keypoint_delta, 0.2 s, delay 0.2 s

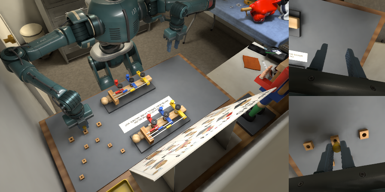R -259 773 391, 1 100 0, 82 0 58, 16. L 164 641 794, 1 100 0, 82 -1 57, 39. Base. Camera 1699, 2 80 59, 100 -2 0

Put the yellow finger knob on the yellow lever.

R552451566512500510486501491 L500500500 B500500500
